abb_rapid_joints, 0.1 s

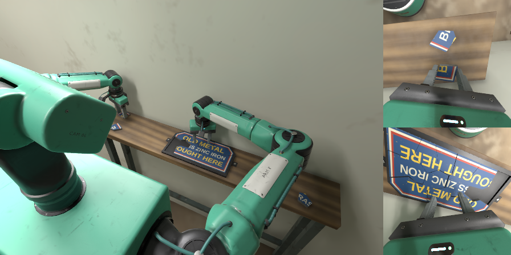R joints 87 19 -99 86 86 -78 38, 629 -26 53, 6 3 -100, -49 87 0, 55. L joints 94 58 -108 86 93 -76 10, 630 442 51, 0 0 -100, 28 96 0, 47. Torso joints 636. Base. Camera -25 -283 780, 67 32 -68, 43 -90 0
T_ROB_R: MoveAbsJ [87.4,19.2,-98.5,86.3,85.5,-77.6,38.5], vmax, fine, tool0;
T_ROB_R: g_MoveTo 54.8;
T_ROB_L: MoveAbsJ [93.6,58.4,-107.8,85.6,92.7,-75.5,10.3], vmax, fine, tool0;
T_ROB_L: g_MoveTo 47.3;
Set_torso [635.5];
Set_base [0.0,0.0,0.0];

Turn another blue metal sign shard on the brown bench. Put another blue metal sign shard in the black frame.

T_ROB_R: MoveAbsJ [87.9,28.2,-99.1,93.0,85.3,-77.5,40.7], vmax, fine, tool0;
T_ROB_L: MoveAbsJ [93.7,56.3,-107.5,91.7,91.8,-75.2,36.1], vmax, fine, tool0;
T_ROB_L: g_MoveTo 41.5;
